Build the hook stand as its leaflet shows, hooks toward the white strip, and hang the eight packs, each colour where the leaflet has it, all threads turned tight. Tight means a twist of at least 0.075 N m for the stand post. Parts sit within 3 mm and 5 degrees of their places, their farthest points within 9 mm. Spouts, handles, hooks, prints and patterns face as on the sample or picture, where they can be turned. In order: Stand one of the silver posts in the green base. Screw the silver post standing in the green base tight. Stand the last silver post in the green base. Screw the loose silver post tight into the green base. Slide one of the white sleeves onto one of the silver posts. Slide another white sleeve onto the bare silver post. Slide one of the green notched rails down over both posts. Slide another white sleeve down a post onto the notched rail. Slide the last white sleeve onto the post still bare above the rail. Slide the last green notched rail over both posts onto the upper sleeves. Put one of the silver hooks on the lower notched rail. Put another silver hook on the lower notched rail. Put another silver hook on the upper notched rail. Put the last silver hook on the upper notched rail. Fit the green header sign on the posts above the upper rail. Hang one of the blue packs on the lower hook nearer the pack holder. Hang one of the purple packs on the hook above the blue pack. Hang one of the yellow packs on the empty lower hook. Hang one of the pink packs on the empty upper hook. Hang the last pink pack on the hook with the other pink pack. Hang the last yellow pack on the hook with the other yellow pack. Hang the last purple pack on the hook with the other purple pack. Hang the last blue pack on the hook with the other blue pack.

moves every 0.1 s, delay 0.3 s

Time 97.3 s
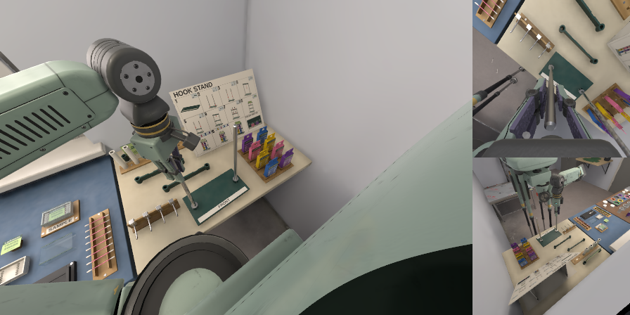C551 R459585309500600500514500599018e407537237

R499500500500444500500e499502499
R499500500500444500500e499502500
R500500500500443500500e501498498
R500500500500444500500e500499499
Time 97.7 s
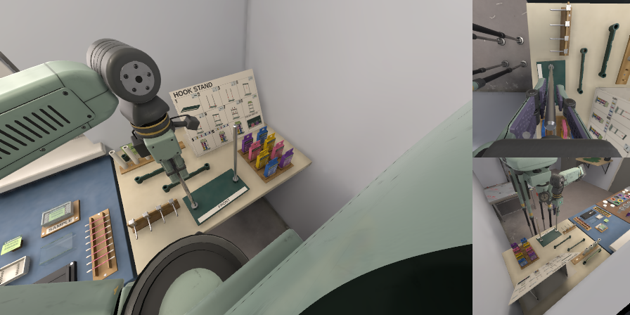C551 R459585309500600500437500578018e407537237

R500500499500442500500e501499499
R500500499500443500500e500500499
R500500499500444500500e500501500
R500500500500444500500e500500500
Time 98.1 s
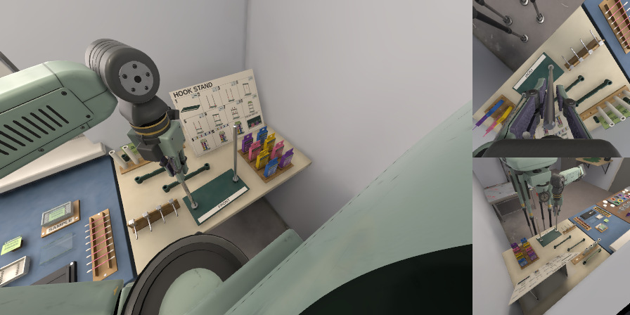C551 R459585309500600500400500505018e407537236

R501500500500444500500e499501501
R501500500500443500500e501498500
R500500500500443500500e501499500
R500500500500443500500e501499499
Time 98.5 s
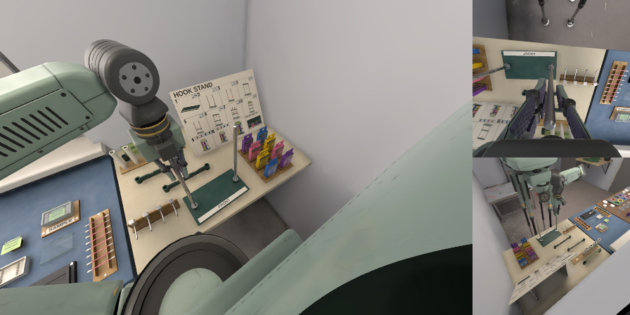C551 R459585309500600500428500430018e407537236

R500499500500443500500e501499500
R500500500500447500500e506490495
R500500500500466500500
hold
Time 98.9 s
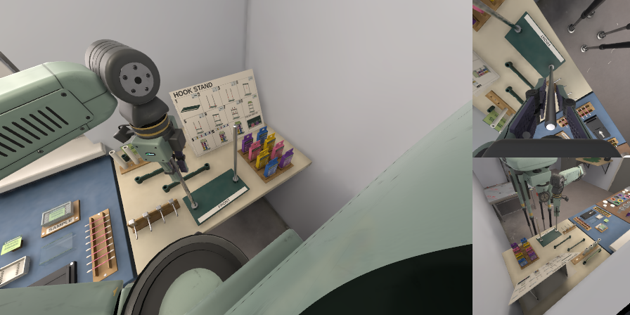C551 R459585309500600500503500400018e407537236

hold
R500500500500500500482
hold
hold
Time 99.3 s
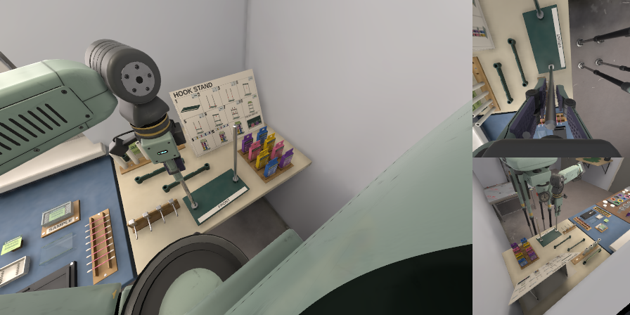C551 R459585309500600500542500409018e409533234

hold
hold
hold
hold
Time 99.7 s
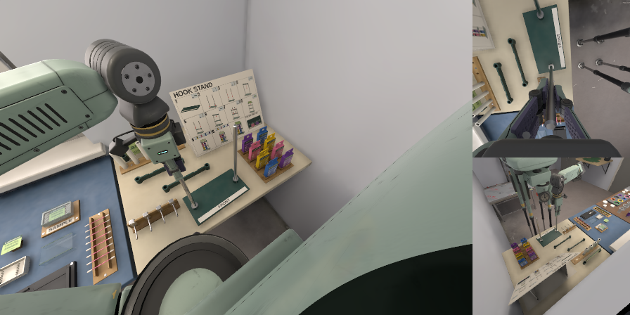C551 R459585309500600500542500409011e409533234

hold
hold
hold
R500500500500523500500
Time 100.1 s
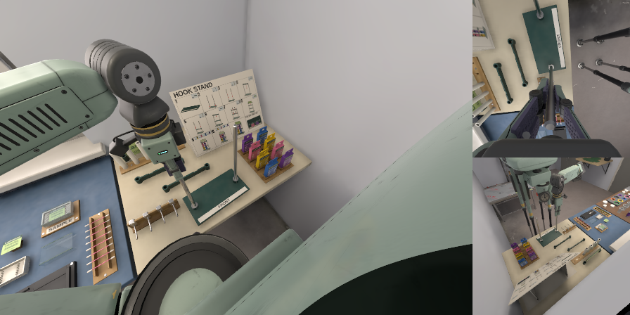C551 R459585309500600500542500409010e409533234

R500500500500546500500e482532519
R499500500500556500500
R499500500500557500500e488528518
R500500500500556500500e496510507
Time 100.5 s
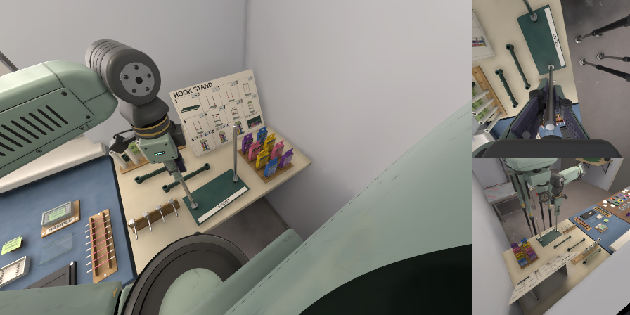C551 R459585309500600500521500402009e408535235

R499500500500556500500e499503502
R499500500500556500500e501499500
R500500501500556500500e500500501
R500500500500557500500e501499501
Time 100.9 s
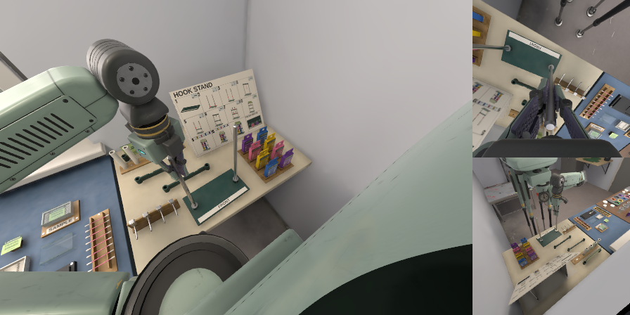C551 R459585309500600500442500418009e402547242

R500500500500557500500e500501501
R500500500500557500500e501498499
R500500500500557500500e500500501
R500500500500558500500e500499500
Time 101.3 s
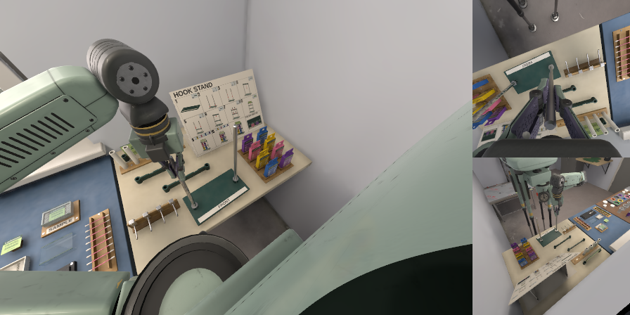C551 R459585309500600500401500487009e402547242

R500500500500558500500e500500501
R500500500500556500500e500500500
R500500500500557500500e499502501
R500500500500556500500e500499499
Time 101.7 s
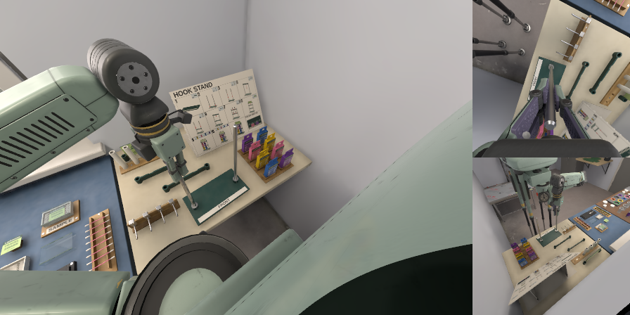C551 R459585309500600500424500565009e402547242

R500500500500557500500e499501501
R500500500500557500500e499500499
R500500500500557500500e500500500
R500500500500557500500e500500499
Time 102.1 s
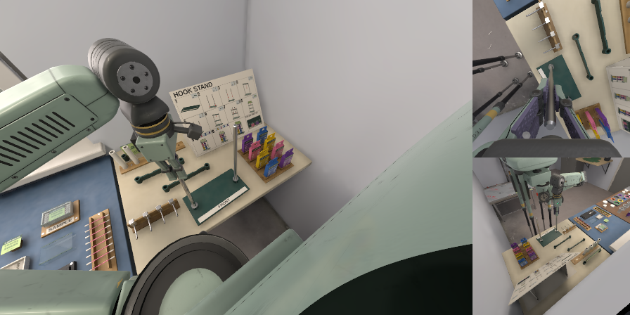C551 R459585309500600500496500600009e402547243

R500500500500557500500e499501500
R500500500500557500500e500498498
R500500500500558500500e499501500
R499500500500557500500e498505502
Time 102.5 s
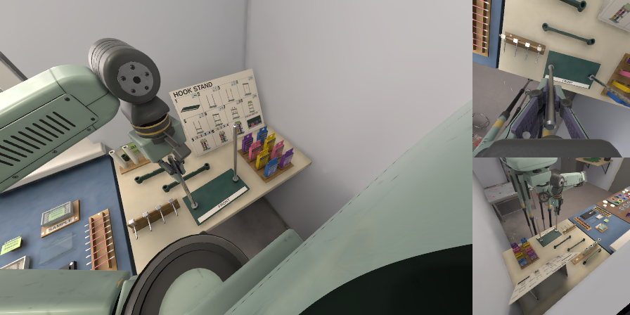C551 R459585309500600500571500571009e402547243

R499500500500553500500e495515509
R500500500500533500500
R500500500500513500500
hold
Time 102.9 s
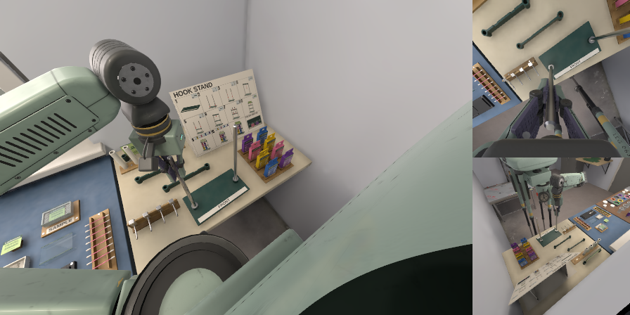C551 R459585309500600500600500496009e402548243

hold
R499500500500500500510
R500500500500500500509
hold
hold
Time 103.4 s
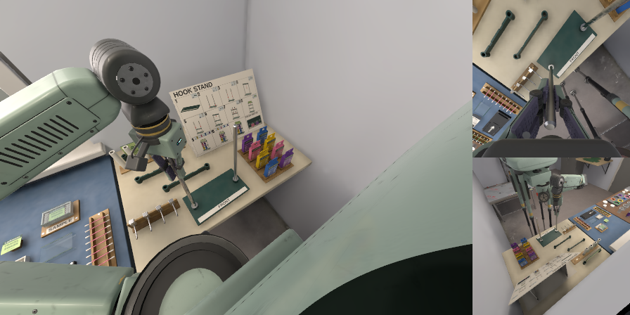C551 R459585309500600500597500476009e401551246

R500500500500488500500
R500500500500466500500e507477484
R500500500500450500500
R500500500500443500500
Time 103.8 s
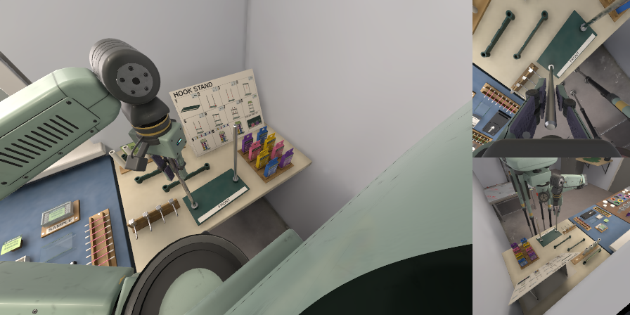C551 R459585309500600500597500475018e401551246

R499500501500443500500e511478485
R499499501500443500500e505491493
R500500500501443500500e499502499
R500500500501444500500e499501499
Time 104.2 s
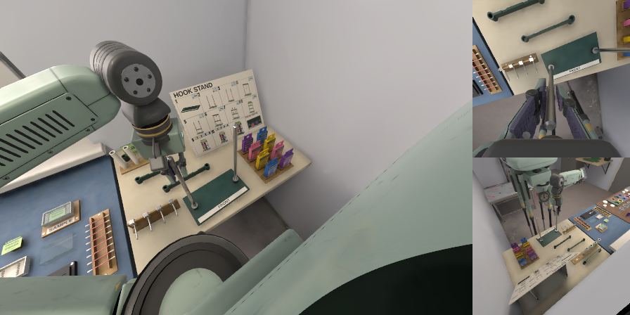C551 R459585309500600500593500537018e405540239

R500500500500444500500e502496497
R499500500500444500500e502497498
R499500500500444500500e500501499
R500500500500444500500e499501500
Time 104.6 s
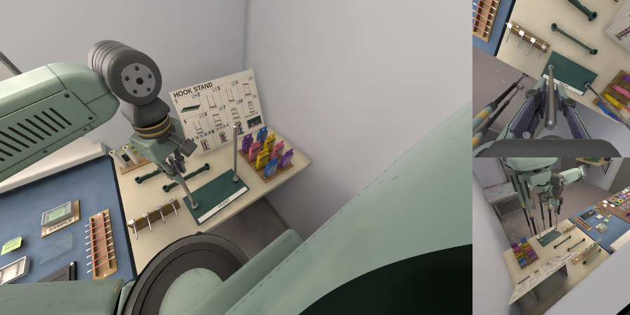C551 R459585309500600500535500594018e406538237

R500500500500444500500e498503501
R500500500500444500500e500500499
R500500500500444500500e499501499
R500500499500443500500e501498498
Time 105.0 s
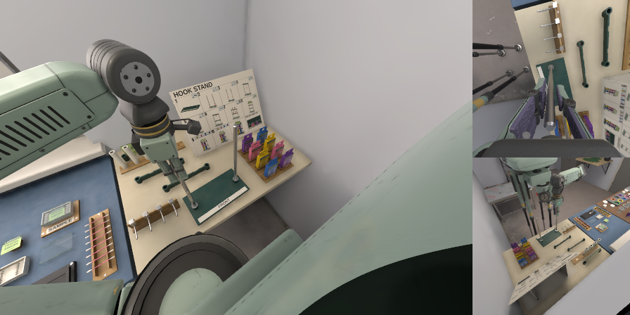C551 R459585309500600500455500589018e407537236

R500500499500443500500e500500499
R500500499500443500500e500500499
R500500500500444500500e500500500
R500500500500444500500e499502501
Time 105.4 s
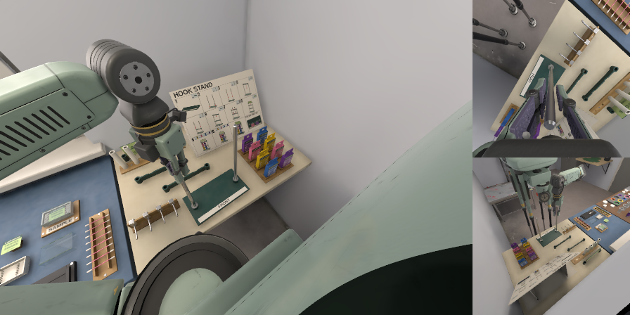C551 R459585309500600500404500529018e407537236

R500500500500444500500e500500500
R500500500500443500500e500501501
R500500500500444500500e501498499
R501500500500443500500e501499500
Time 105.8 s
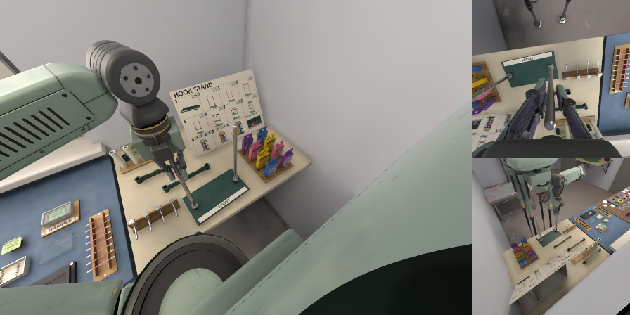C551 R459585309500600500414500448018e407538236

R501500500500443500500e500499500
R501500500500444500500e505491495
R500500500500457500500e506489494
R500500500500478500500
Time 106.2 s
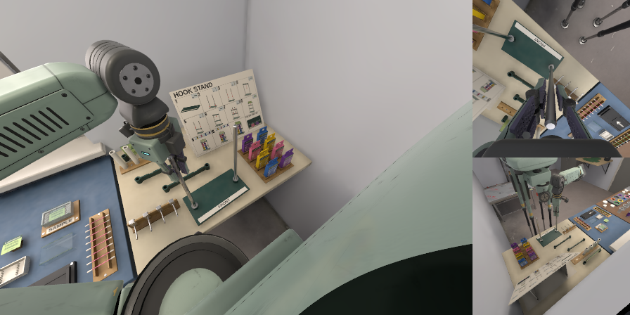C551 R459585309500600500480500402018e407537236

hold
hold
R500500500500500500482
hold
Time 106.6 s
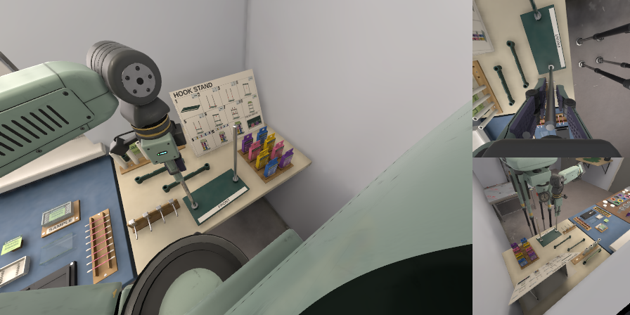C551 R459585309500600500539500408018e409534234

hold
hold
hold
hold
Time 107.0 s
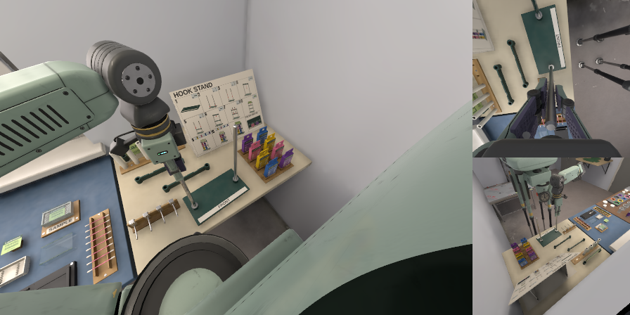C551 R459585309500600500540500408011e409534234

hold
hold
hold
hold
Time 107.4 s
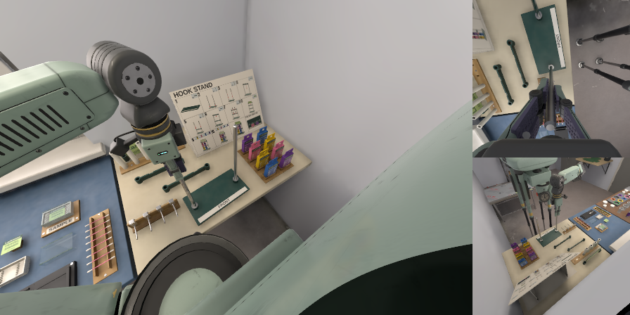C551 R459585309500600500540500408010e409534234

R500500500500523500500
R499500500500546500500e483532518
R499500500500556500500
R499500500500555500500e490523515
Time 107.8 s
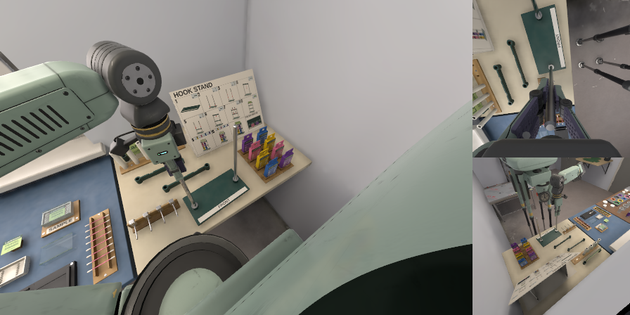C551 R459585309500600500540500408009e409534234

R500500500500556500500e496510507
R499500500500557500500e499505504
R499500501500557500500e500501502
R500500501500556500500e500499501
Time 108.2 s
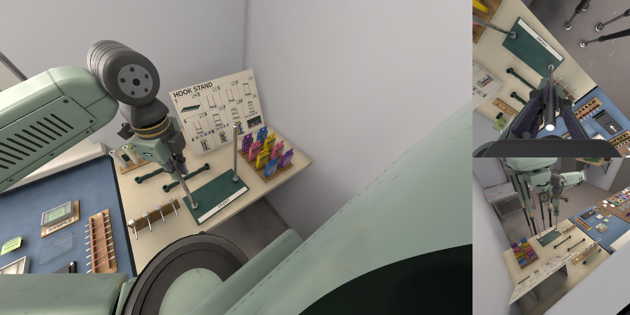C551 R459585309500600500468500405009e403546241

R500500500500557500500e501498500
R500500500500556500500e502497499
R500500500500557500500e501498499
R500500501500557500500e499502503
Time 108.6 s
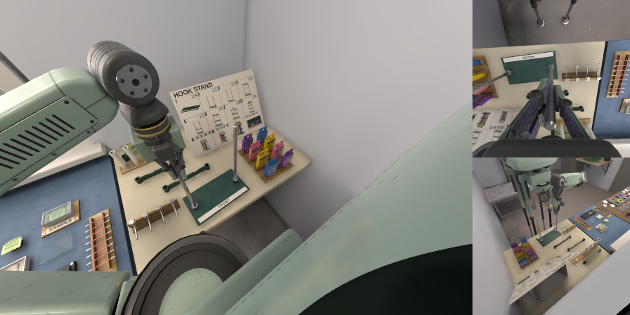C551 R459585309500600500409500459009e402548242

R500500501500557500500e499501502
R500500500500557500500e500500501
R500500500501556500500e501499499
R500500500500556500500e501497498
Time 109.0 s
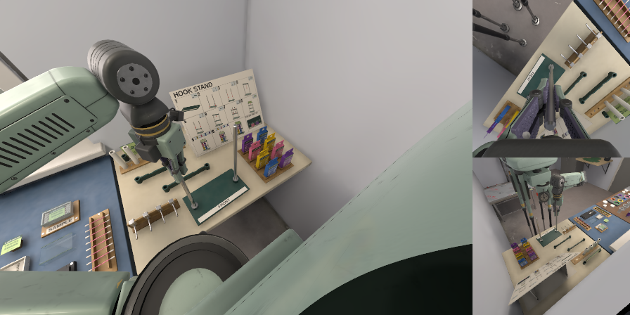C551 R459585309500600500408500539009e402547242

R500500500500557500500e501498499
R500500500500557500500e499503502
R500500500500557500500e499501501
R500500500500557500500e499500500
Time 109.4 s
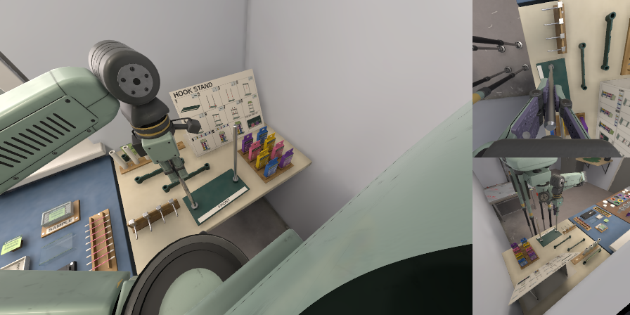C551 R459585309500600500467500594009e402547242

R500500500500557500500e499500499
R500500500500557500500e500500500
R500500500500556500500e501497498
R500500500500554500500e499502501
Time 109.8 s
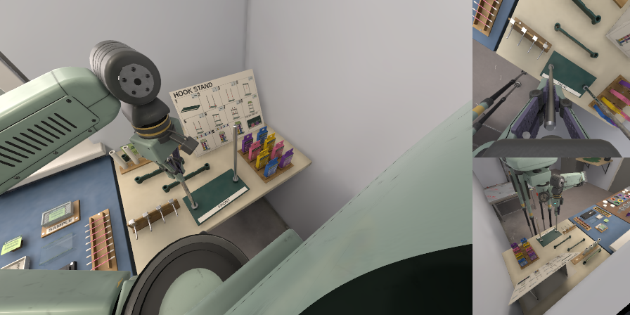C551 R459585309500600500547500588009e402547243

R500500500500498500500e500500500
hold
hold
hold
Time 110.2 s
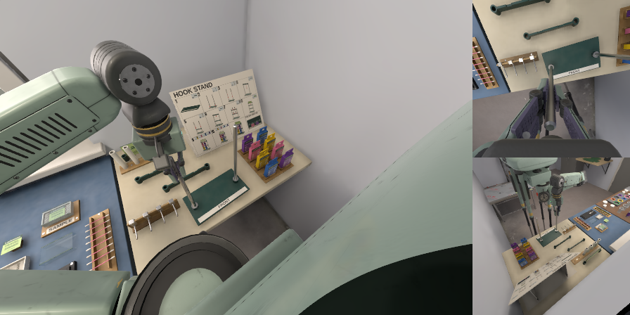C551 R459585309500600500596500527010e402547243

hold
R500500500500511500500e499502501
R500500500500522500500e500500499
R500500500500528500500e499503502
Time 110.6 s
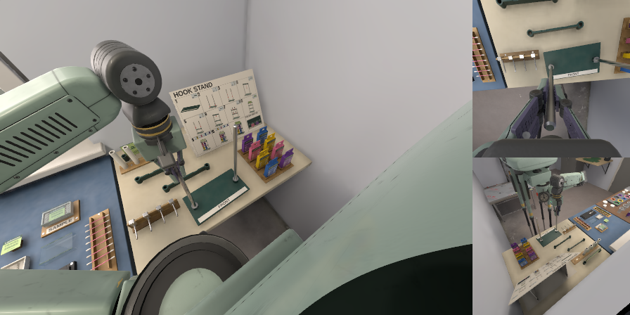C551 R459585309500600499589500546009e402547243

R500500500500528500500e499502501
R500500500500529500500e499501500
R500500500500526500500
R500500500500516500500
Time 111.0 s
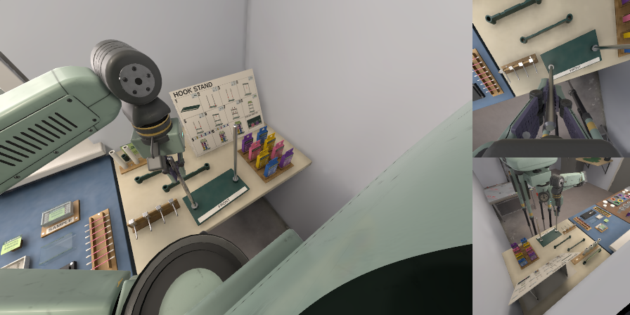C551 R459585309500600500598500517009e402547243

R500500500500507500500
hold
hold
R500500500500500500513
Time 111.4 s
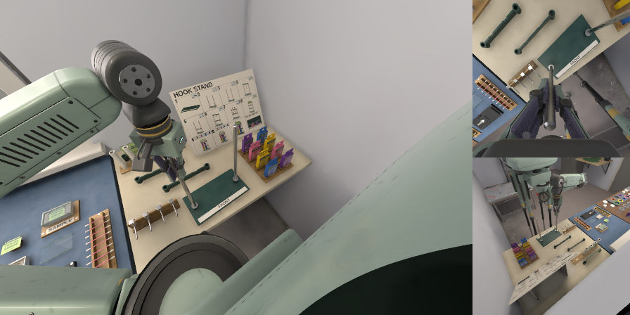C551 R459585309500600500599500488009e402549244

hold
hold
hold
hold
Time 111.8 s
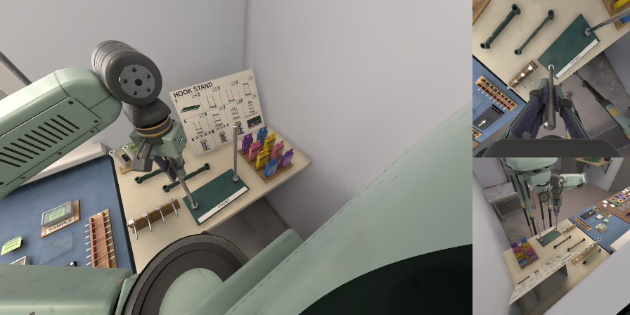C551 R459585309499600500599500487010e402549245

hold
R500500500500496500512
R500500500500479500500e505485489
R500500500500463499500
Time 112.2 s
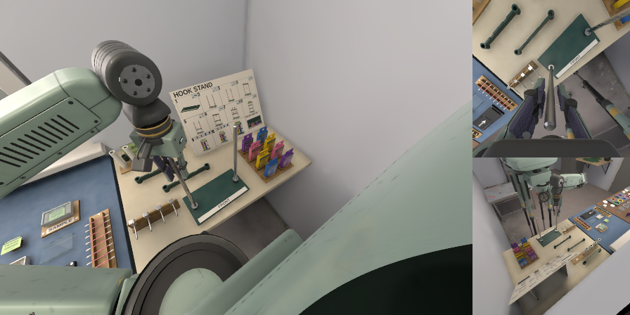C551 R459585309499600500599500487022e402549245

R499500500500471500500
R499500500
hold
hold
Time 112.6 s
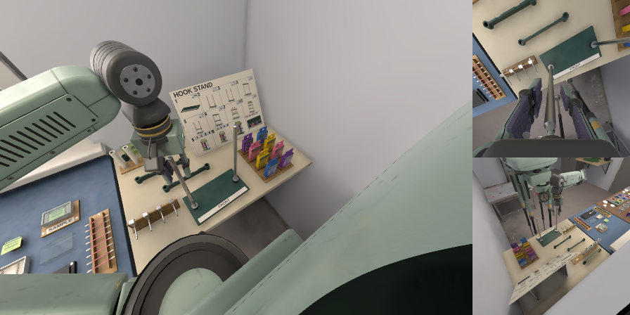C551 R459585309500600500598500521034e403544241

B496501500
B486505500
B472511500
R501498498501500500500 B459516500
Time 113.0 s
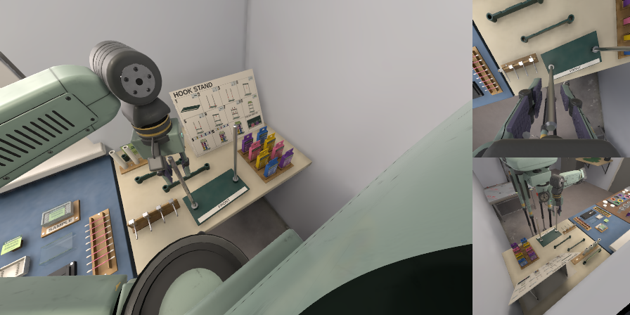C551 R459585309500600500597500525034e404542240

B449519500
B446521500
B446521500
B452518500
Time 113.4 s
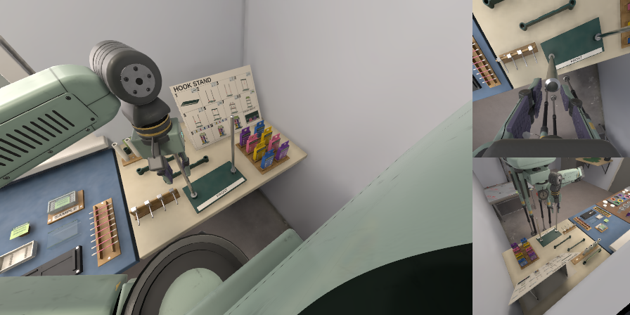C551 R459585309500600500597500525034e404542242

B462514500
R500501501 B477509500
hold
hold
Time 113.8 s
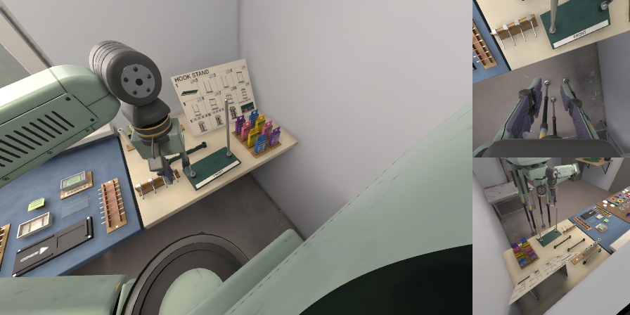C550 R459585309500600500597500525034e404543242

hold
hold
hold
hold
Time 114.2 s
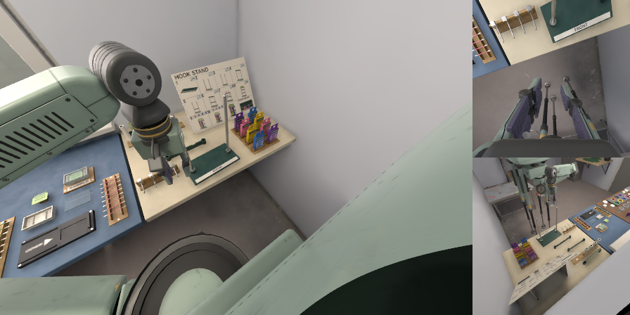C551 R459585309500600500597500525034e404543239

hold
R494503508502499501500
R486506518505497502500
R477509529508495504500
R471512537510494505500
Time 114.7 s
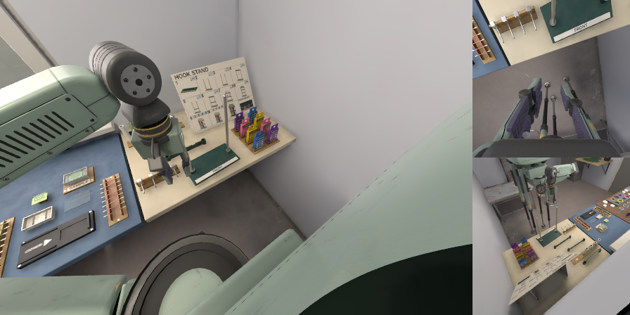C551 R459585309500600500597500525034e404543239

R466513542512494506500e497507503
R464514544513494506500e498506504
R465514544513494506500
R466514544512494506500
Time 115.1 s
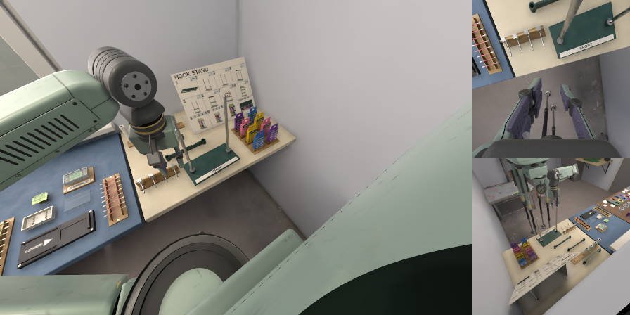C551 R451589320495599510595502531034e403545241

R464514546512494506500
R465514546511494506500
R466514546511494505500
R467514546511495505500
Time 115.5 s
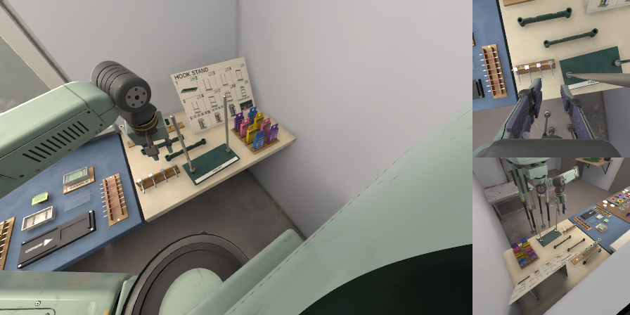C551 R436595338485596525592503540034e402548244

R467514545510495505500
R467514546509495505500
R468514546509495504500
R469514547509496504500
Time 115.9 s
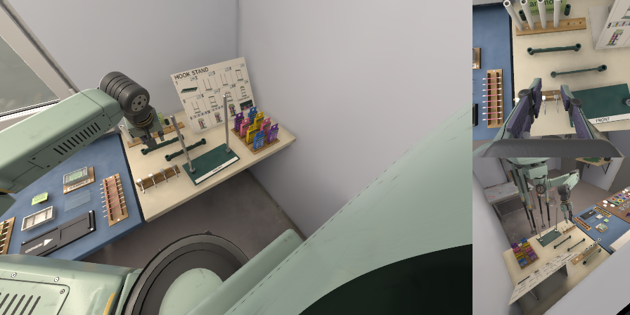C551 R421601358476590537588503548034e401553252

R469514547509496504500e502519529
R468514547508496504500e503520529
R468516546507496504500
R470517543507497503500
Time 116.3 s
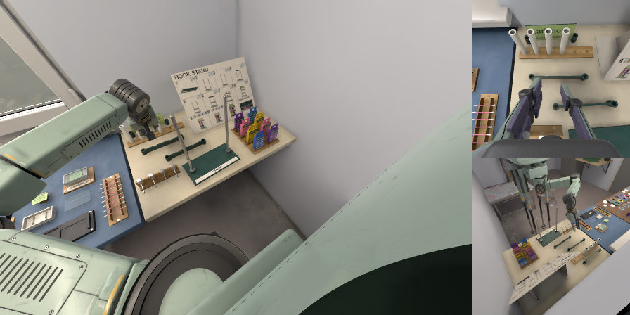C551 R408608377469584545584502554034e401558263

R476518535506497503500
R482517525504498502500
R490512516503499501500
R494508508
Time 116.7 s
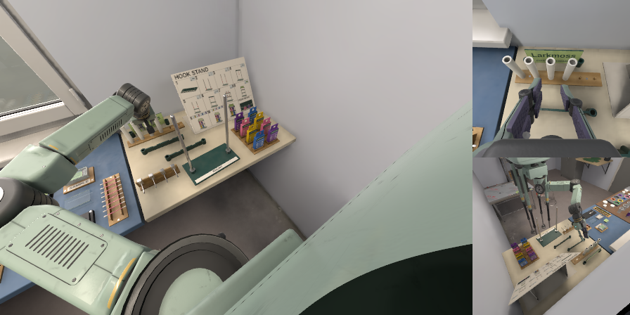C551 R394614396462577551581501559034e403566275

hold
hold
hold
hold
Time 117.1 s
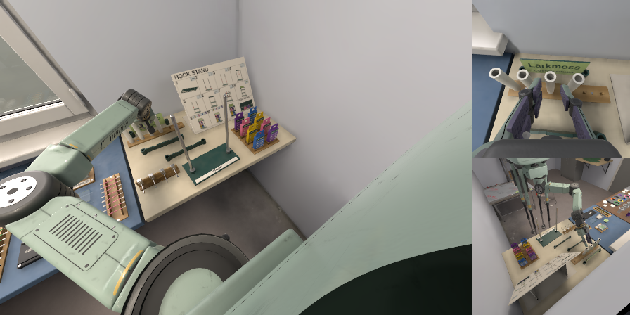C551 R389620404460575553580500560034e405570281

hold
R497505504
R494511507500500501500
R492516510
R492516511
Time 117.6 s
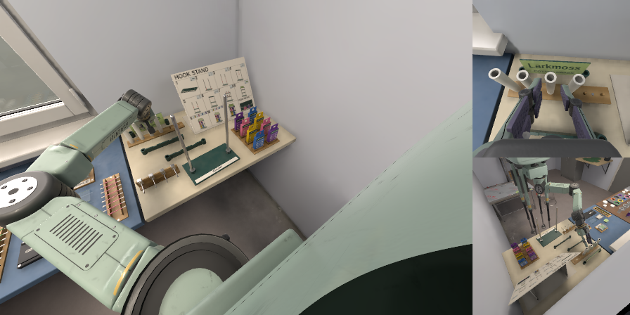C551 R389620404460574554580500560034e405570281

R492514510
R494511508
R497506504
hold
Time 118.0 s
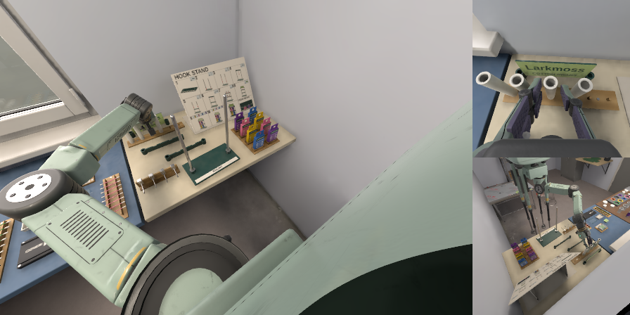C551 R386626408459574553580500560034e406573285

R500500500
R500500500500500500483
hold
hold
